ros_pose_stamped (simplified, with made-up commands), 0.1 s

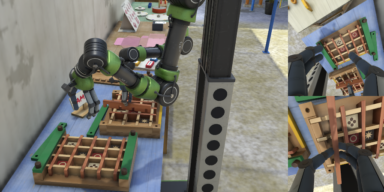R 299 -17 153, -1 -7 -100, -24 -97 7, 6, tips 0 -12 143, 12 12 146, -12 11 146. L 439 390 351, 3 2 -100, 76 -64 1, 59, tips 0 39 146, 12 -38 147, -12 -38 147. Base. Camera 261 1351 914, -3 -88 -47, -100 3 1
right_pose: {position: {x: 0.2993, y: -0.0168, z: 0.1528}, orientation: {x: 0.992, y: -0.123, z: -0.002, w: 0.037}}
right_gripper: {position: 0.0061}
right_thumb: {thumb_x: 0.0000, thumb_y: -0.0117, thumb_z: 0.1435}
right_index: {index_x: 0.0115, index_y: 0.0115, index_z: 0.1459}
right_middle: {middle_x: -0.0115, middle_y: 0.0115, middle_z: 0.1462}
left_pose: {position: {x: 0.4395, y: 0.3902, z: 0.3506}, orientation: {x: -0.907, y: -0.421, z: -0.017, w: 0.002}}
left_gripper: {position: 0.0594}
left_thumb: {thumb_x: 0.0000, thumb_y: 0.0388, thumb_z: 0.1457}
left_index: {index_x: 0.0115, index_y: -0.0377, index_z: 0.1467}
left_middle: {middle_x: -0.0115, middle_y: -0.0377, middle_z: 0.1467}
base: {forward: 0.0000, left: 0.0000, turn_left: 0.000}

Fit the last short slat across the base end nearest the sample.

right_pose: {position: {x: 0.2814, y: 0.0041, z: 0.1199}, orientation: {x: 0.997, y: -0.071, z: -0.002, w: 0.033}}
right_gripper: {position: 0.0000}
right_thumb: {thumb_x: 0.0000, thumb_y: 0.0143, thumb_z: 0.1285}
right_index: {index_x: 0.0115, index_y: -0.0129, index_z: 0.1334}
right_middle: {middle_x: -0.0115, middle_y: -0.0140, middle_z: 0.1327}
left_pose: {position: {x: 0.4397, y: 0.3904, z: 0.3505}, orientation: {x: -0.907, y: -0.421, z: -0.017, w: 0.002}}
left_gripper: {position: 0.0597}
left_thumb: {thumb_x: 0.0000, thumb_y: 0.0387, thumb_z: 0.1458}
left_index: {index_x: 0.0115, index_y: -0.0385, index_z: 0.1467}
left_middle: {middle_x: -0.0115, middle_y: -0.0386, middle_z: 0.1467}
base: {forward: 0.0000, left: -0.0001, turn_left: 0.000}
